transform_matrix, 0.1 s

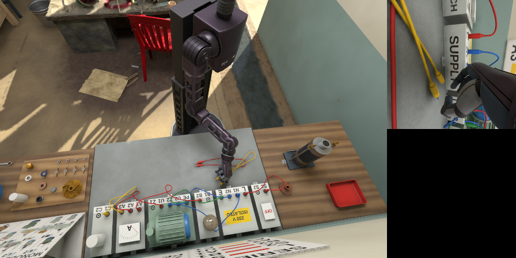R 447 -330 34, -14 -66 -73, 97 -26 5, 7, tips 14 25 91, 15 54 91, 5 36 62, -9 34 56, -18 33 50. Base. Camera 497 -602 1026, -31 33 -89, 68 73 3
matrix: 0.219 0.965 -0.143 0.447 0.702 -0.257 -0.664 -0.330 -0.678 0.045 -0.734 0.034; gripper: 0.007; thumb: 0.014 0.025 0.091; index: 0.015 0.054 0.091; middle: 0.005 0.036 0.062; ring: -0.009 0.034 0.056; little: -0.018 0.033 0.050
base: 0.000 0.000 0.000

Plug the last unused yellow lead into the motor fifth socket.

matrix: 0.237 0.970 -0.052 0.445 0.708 -0.209 -0.675 -0.347 -0.666 0.123 -0.736 0.022; gripper: 0.005; thumb: 0.015 0.025 0.090; index: 0.015 0.051 0.090; little: -0.018 0.033 0.049
